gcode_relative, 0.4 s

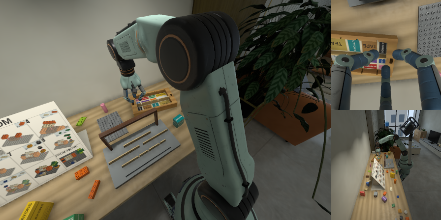R 507 40 1103, -1 -2 -100, 64 76 -2, 28, tips 0 -22 146, 19 11 147, -19 11 147. Base. Head -34 49. Camera 37 166 1529, 55 -37 -75, -56 -83 0

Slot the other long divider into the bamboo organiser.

G91 G1 X-50.6 Y17.5 Z19.0 A0.1 B-0.3 C28.8 S28.1
